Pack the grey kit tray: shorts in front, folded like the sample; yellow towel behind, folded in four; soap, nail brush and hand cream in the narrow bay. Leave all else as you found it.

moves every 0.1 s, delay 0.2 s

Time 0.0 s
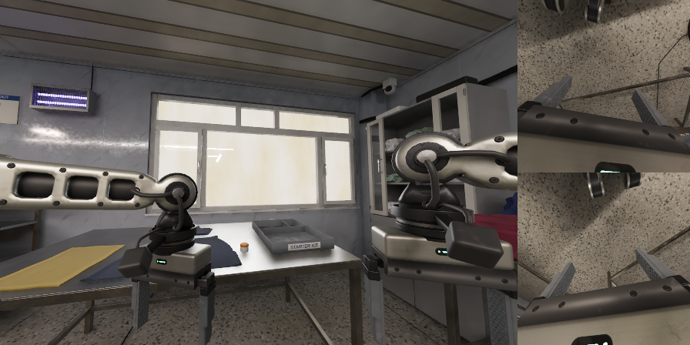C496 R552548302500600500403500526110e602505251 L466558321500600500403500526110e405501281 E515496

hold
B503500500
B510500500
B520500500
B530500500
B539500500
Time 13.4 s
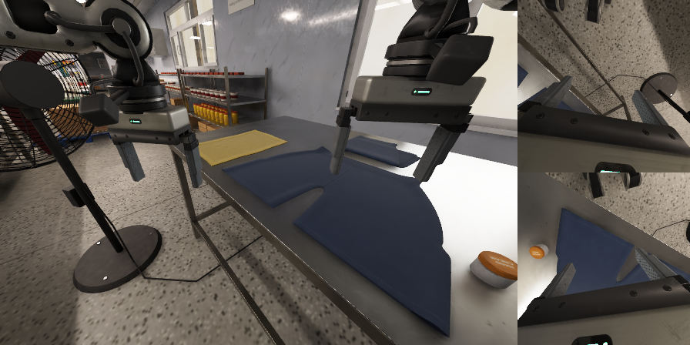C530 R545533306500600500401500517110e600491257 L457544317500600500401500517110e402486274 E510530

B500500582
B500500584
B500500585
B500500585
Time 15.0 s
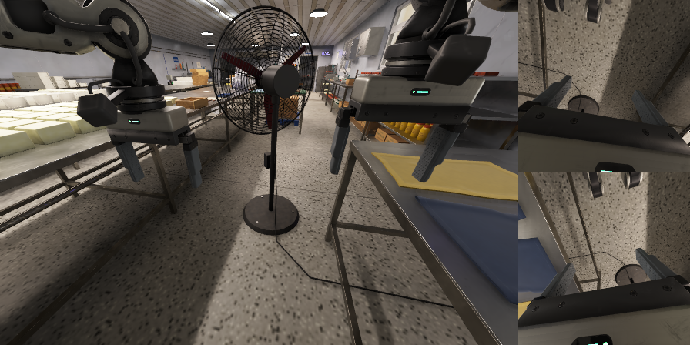C530 R545533306500600500401500517110e600491258 L457544317500600500401500517110e402486273 E510530

B500500528
B500500519
R501500500 L501500501 B500500511
hold
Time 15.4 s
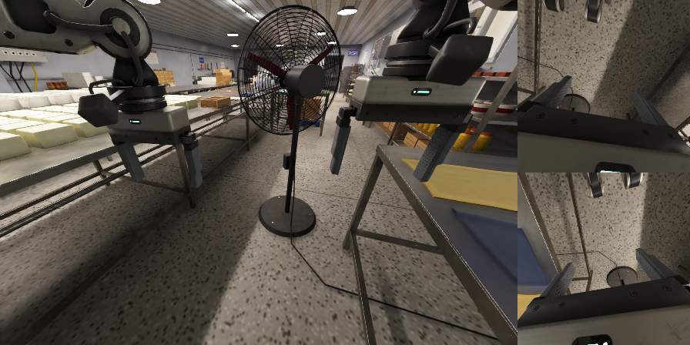C530 R545533306500600500401500517110e599491259 L457544317500600500401500517110e401486272 E510530

hold
hold
B503500500
B511500500
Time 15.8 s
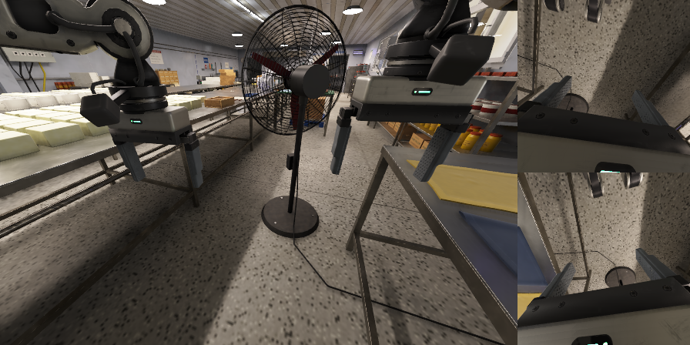C530 R545533306500600500401500517110e599491260 L458544317500600500401500517110e401486272 E510530

B521500499
B531500498
B540500498
B549500497
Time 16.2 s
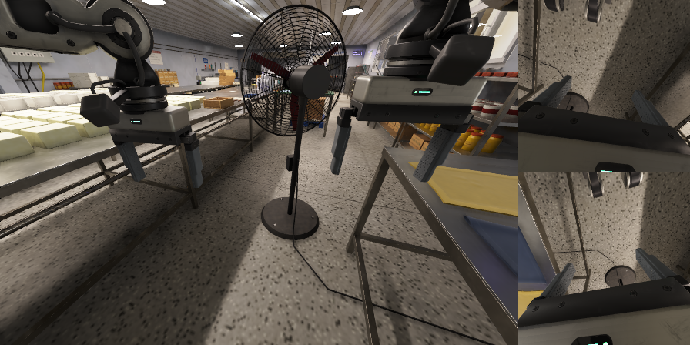C530 R545533306500600500401500517110e599491260 L458544317500600500401500517110e401486272 E510530

B556500497
B561500496
B565500496
B569499496
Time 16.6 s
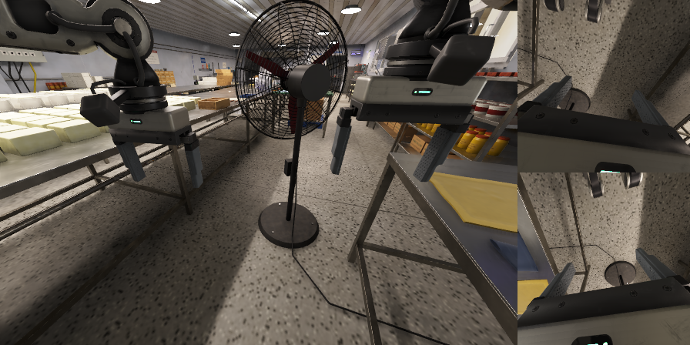C530 R545533306500600500401500517110e599491257 L457544317500600500401500517110e401486268 E510530

B570499496
B570500495
B568500495
B565500496
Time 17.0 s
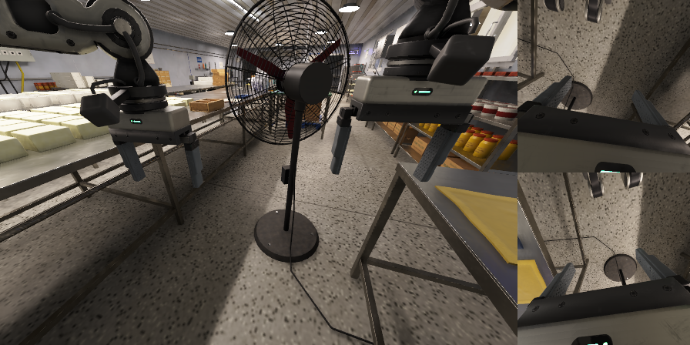C530 R545533306500600500401500517110e599491260 L457544317500600500401500517110e401486272 E510530

B561500496
B555500497
B548500497
B540500498
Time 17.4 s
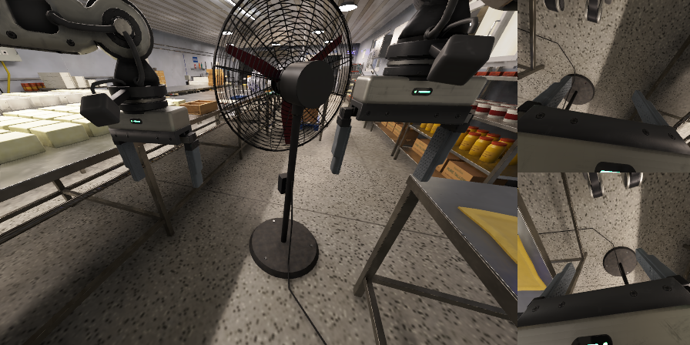C530 R545533306500600500401500517110e599491259 L457544317500600500401500517110e401486271 E510530

B532500498
B522500498
B511500499
B503500498
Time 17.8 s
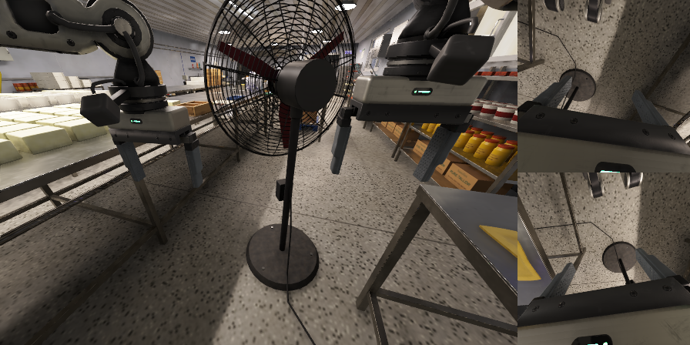C530 R545533306500600500401500517110e599491259 L457544317500600500401500517110e401486271 E510530

B501500492
B504500482
B507499472
B509499463
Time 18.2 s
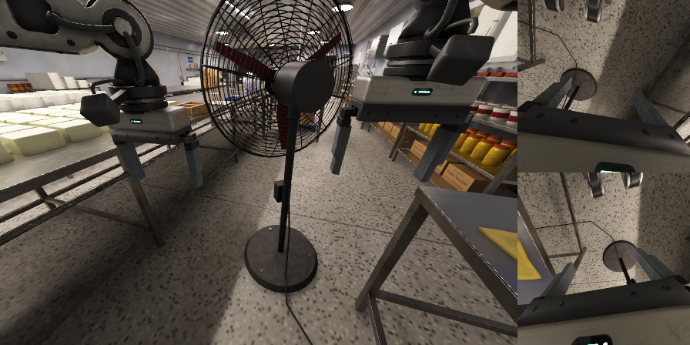C530 R545533306500600500401500517110e599491260 L458544317500600500401500517110e401486271 E510530

R501500500 L501500500 B510500454
B512500446
B513499439
R501500500 L501500501 B515499433
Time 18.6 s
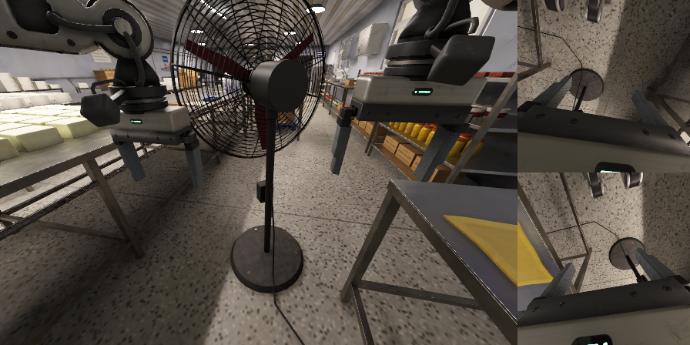C530 R545533306500600500401500517110e599491260 L458544317500600500401500517110e401486272 E510530

R501500499 B516499428
B517499424
B517499420
B518499418
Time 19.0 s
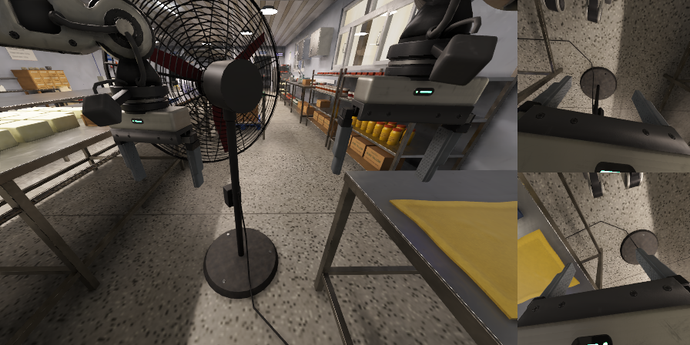C530 R545533306500600500401500517110e598491261 L458544317500600500401500517110e400486268 E510530

B518498417
B518498417
B518499418
B517499421
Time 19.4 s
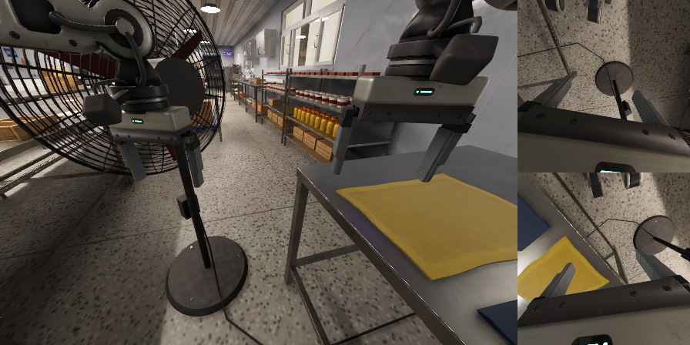C530 R545533306500600500401500517110e599491259 L458544317500600500401500517110e402486272 E510530

L500500500 B516499424
B515499429
B515499434
B513499441
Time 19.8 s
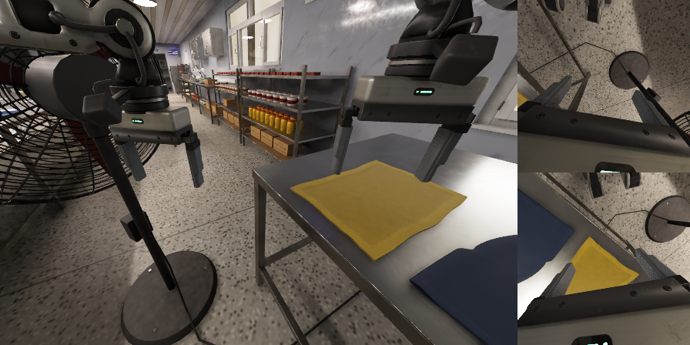C530 R545533306500600500401500517110e598491261 L458544317500600500401500517110e400486269 E510530

B511499449
L499500499 B509500457
R499500500 B508500465
B506500474
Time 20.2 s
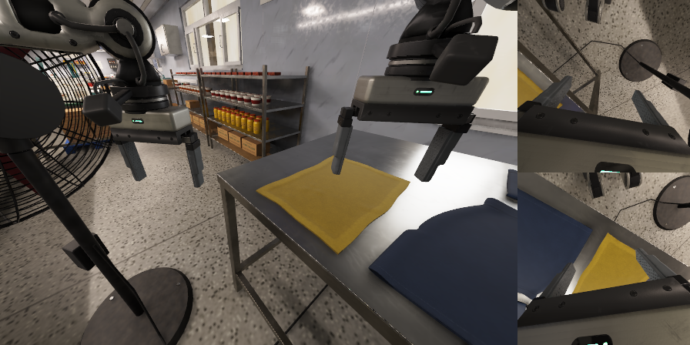C530 R545533306500600500401500517110e599491259 L458544317500600500401500517110e401486272 E510530

B503500484
R499500500 L499500499 B501500493
B500500494
B500500487
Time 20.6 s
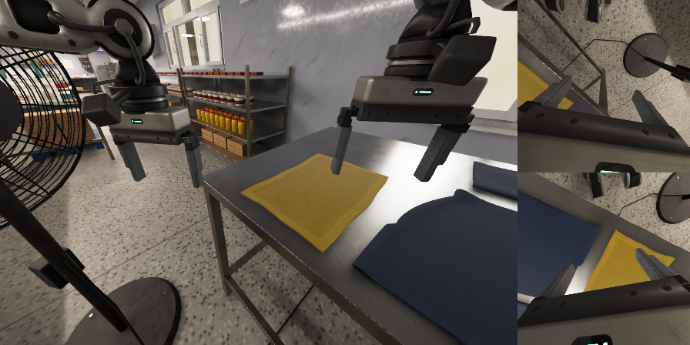C530 R545533306500600500401500517110e599491260 L458544317500600500401500517110e401486272 E510530

B500500476
R501500500 L501500500 B500500466
B500500457
R501500500 L501500501 B500500448
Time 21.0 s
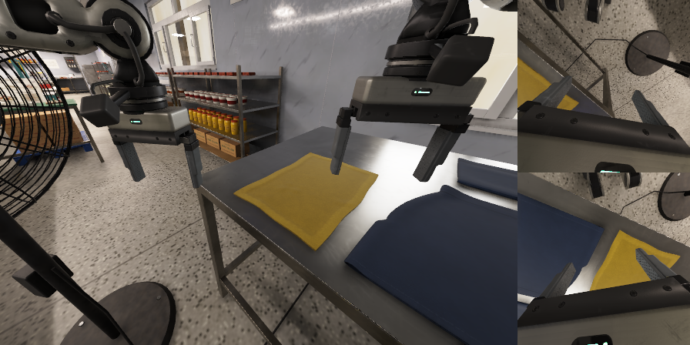C530 R545533306500600500401500517110e599491261 L457544317500600500401500517110e400486270 E510530

B500500440
B500500433
B500500428
R501500499 B500500424
